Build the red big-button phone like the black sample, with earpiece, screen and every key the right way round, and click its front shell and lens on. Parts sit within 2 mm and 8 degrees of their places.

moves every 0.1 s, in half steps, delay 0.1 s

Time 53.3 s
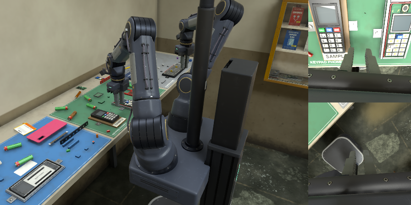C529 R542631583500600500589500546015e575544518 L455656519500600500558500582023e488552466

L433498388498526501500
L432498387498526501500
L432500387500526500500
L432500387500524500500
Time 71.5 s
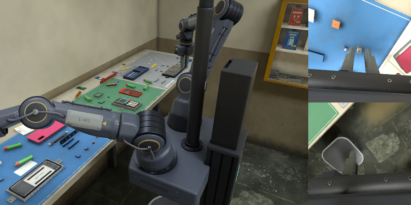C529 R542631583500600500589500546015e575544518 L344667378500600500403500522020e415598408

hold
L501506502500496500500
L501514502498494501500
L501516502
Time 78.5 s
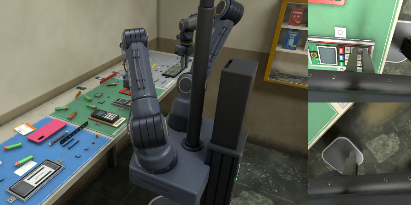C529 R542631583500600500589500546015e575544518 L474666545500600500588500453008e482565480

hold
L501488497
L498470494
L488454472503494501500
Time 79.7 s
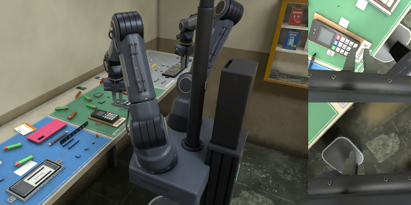C529 R542631583500600500589500546015e575544518 L455650509500600501600500499015e478545450

L443480379499450498500
L445480378499452498500
L448482378498452501500
L450480374498452501500
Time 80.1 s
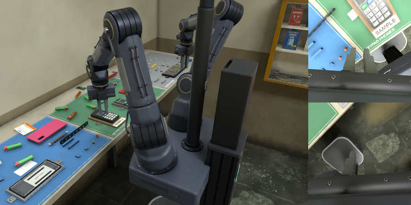C529 R542631583500600500589500546015e575544518 L443646484501600501594499534015e477540431

L450480371498450501500
L456480375498452501500
L459480373498452501500
L462480371500452500500
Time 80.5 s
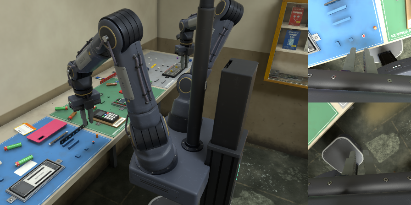C529 R542631583500600500589500546015e575544518 L433642457500600501576500565015e478539411

L468482372499452498500
L475480369497452499500
L481478367498452501500
L490480366498452501500e543538400
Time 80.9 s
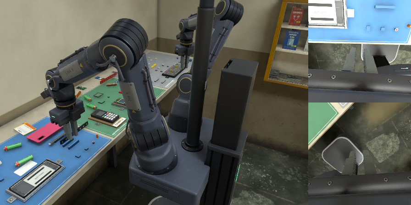C529 R542631583500600500589500546015e575544518 L426639430501600501548499588015e483543391

L503480367498452501500e550542407
L515480371497452499500e563542423
L527480370497450499500
L530482375497456499500
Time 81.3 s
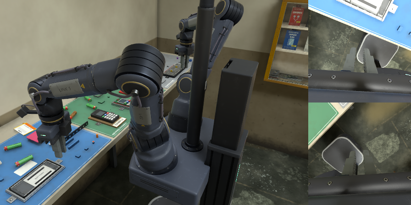C529 R542631583500600500589500546015e575544518 L426635402500600501514499599015e494551371

L529482388497466499500
L523486414497480499500
L515488441498492501500e530516487
L507492468498498501500e515512490
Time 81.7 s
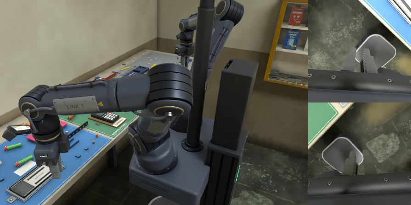C529 R542631583500600500589500546015e575544518 L433632379500600501488499599015e508558365

hold
L499500498
hold
hold
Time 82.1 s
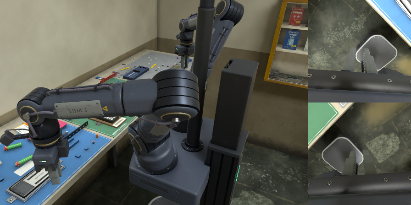C529 R542631583500600500589500546015e575544518 L433631375500600501487499599015e510559363

L500498500
hold
B498496504
B495490510
B491482517
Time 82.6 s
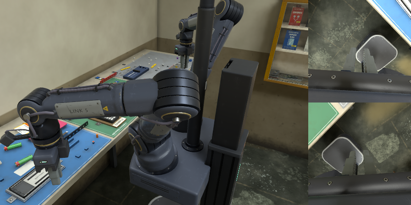C529 R542631583500600500588500547015e575544518 L435631374500600501486499599015e510559364

B488474524
B484467531
B481461538
B479455543
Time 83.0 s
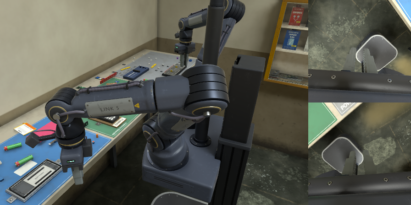C529 R542631592500600500585500553015e580544528 L452631375500600500479500598015e526559369

B477449549
B475444554
B474441556
B473438558
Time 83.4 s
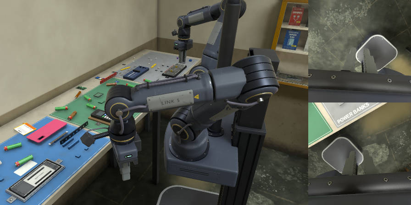C529 R541631607500600500576500565015e587544549 L484631379500600500464500593015e556559384

B471435562
B471434563
B472435562
B471433564
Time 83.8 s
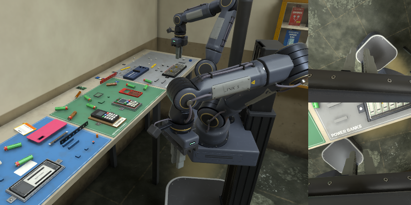C529 R537631626500600500563500578015e592544576 L521631391500600500448499585015e591559408

B472436561
B472438559
B474442556
B476447551
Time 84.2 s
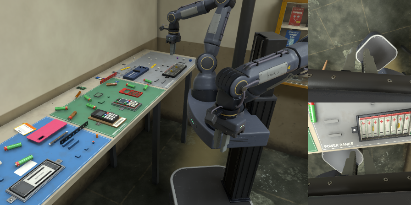C529 R528631644500600500547500588015e592544605 L556631410499600500433499575015e622559440

B478451547
B480456542
B482462537
B485469530
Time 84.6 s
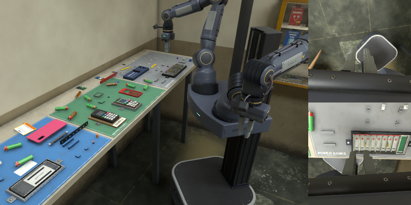C529 R520631656500600500535500594015e588544627 L579631428499600500424500565015e641559468

B488476524
B493484515
B496491508
hold
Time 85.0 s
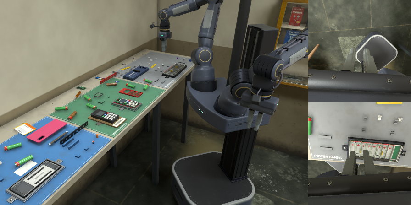C529 R516631661500600500529500596015e585544638 L589631437499600500420500560015e650559483

hold
hold
hold
hold
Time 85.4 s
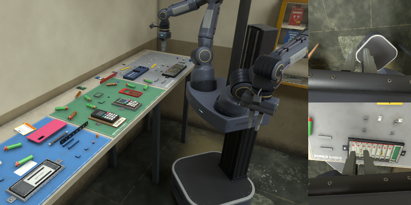C529 R516631660500600500529500596015e585544638 L589631437500600500420500560015e650559484

R496512512500506500504
R491528526500512500500
R481554547500518500500
R475574566500522500500
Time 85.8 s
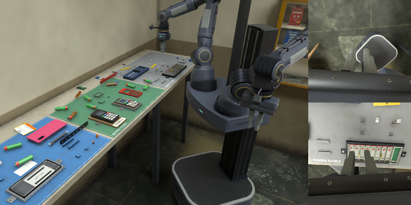C529 R514635664500600500535500594019e582544638 L589631437500600500420500560015e650559484

R473586574500522500500
R474594576500524500500
R480594562503524501500
R488588542503522501500
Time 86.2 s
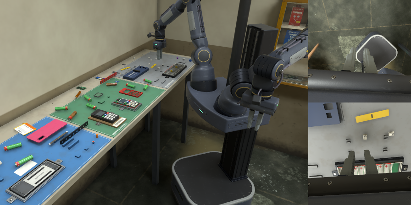C529 R509654679501600499550501586019e552544635 L589631437500600500420499560015e650559484

R495564521501518502500
R497540507501512502500
R500518500
R502506499500502500500
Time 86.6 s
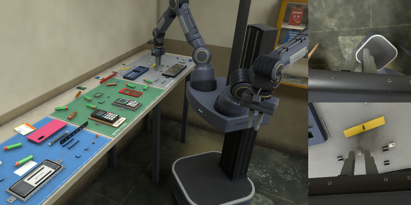C529 R508666683500600500560500580019e535550637 L589631437500600500420500560015e650559484

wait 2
R500498500
hold
R500498500
R497498499
hold
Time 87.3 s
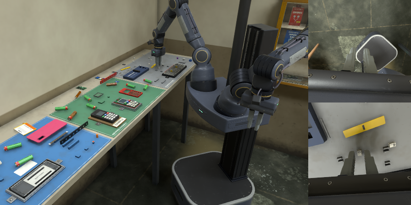C529 R508666683500600500560500580019e534551637 L589631437500600500420500560015e650559484

R500500500
hold
hold
R504508499500494500500
R504516499500488500500
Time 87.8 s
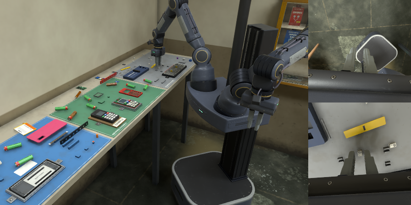C529 R507666683500600500560500580019e534551637 L589631437500600500420500560015e650559484

R504516499500490500500
R502512499
R500508500
hold
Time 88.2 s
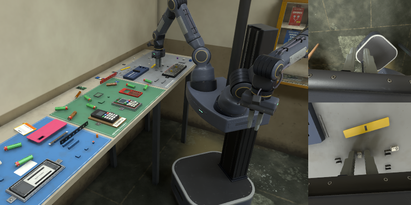C529 R508670683500600500555500584019e533552638 L589631437500600500420500560015e650559484

hold
hold
R502498499498500501490
hold
R500500500500500500500
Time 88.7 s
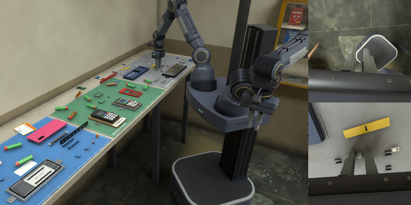C529 R508670683500600499555501584019e532552638 L589631437500600500420500560015e650559484

R500500500
R500500500500500500497
hold
R502490499
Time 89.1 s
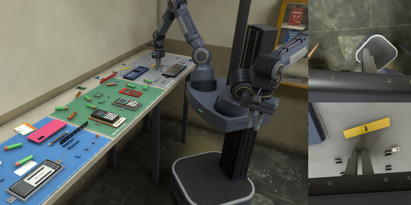C529 R508670683500600499555500584008e532552638 L589631437500600500420500560015e650559484

R502472499
R496452481500494500500
R487436446500482500500
R480442412500472500500
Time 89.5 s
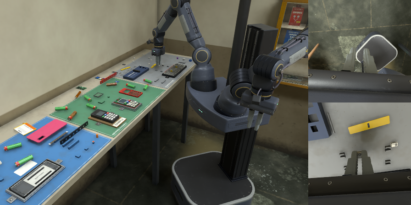C529 R507663680500600499552500585008e537549636 L589631437500600500420500560015e650559484

R476462388500464500500
R474484377500458500500
R473496376500456500500
R472498374500456500500
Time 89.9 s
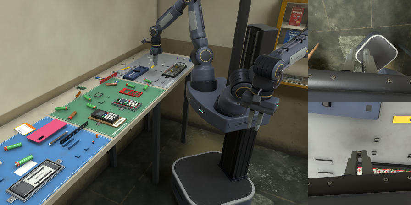C529 R502656656500600500527500596008e552543633 L589631437500600500420500560015e650559484

R471498369500454500500
R472500371498454501500
R472500371497456499500
R472500374499458498500
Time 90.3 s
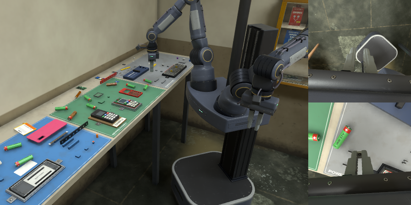C529 R495656628500600500494500600008e552542631 L589631437500600500420500560015e650559484

R471500369500456500500
R472498371498454501500
R472498374498456501500
R473500376497456499500
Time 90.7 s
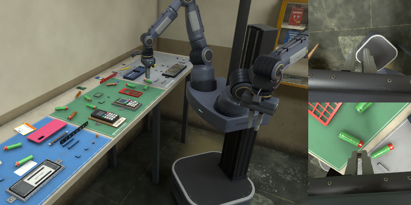C529 R489656601500600501462499592008e543543622 L589631437500600500420500560015e650559484

R470500372497456499500
R470498372498456501500
R472498374498456501500
R473500376498456501500
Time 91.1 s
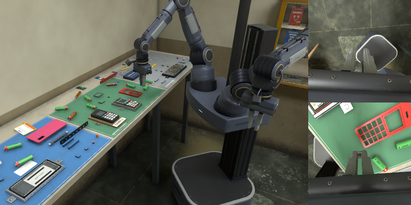C529 R483656573500600500434500575008e533546609 L589631437500600500420500560015e650559484

R472504374500456500500
R473510383500462500500
R477520397498470501500
R485526428498480501500e476532444
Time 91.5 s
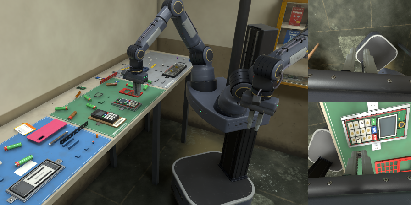C529 R477657547500600501415500552008e523553593 L589631437500600500420500560015e650559484

R492530464
R498522489
hold
hold
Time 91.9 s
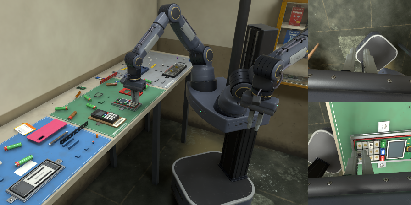C529 R475663539500600500411500546008e519558585 L589631437500600500420500560015e650559484

hold
hold
R502500503
R502500506
hold
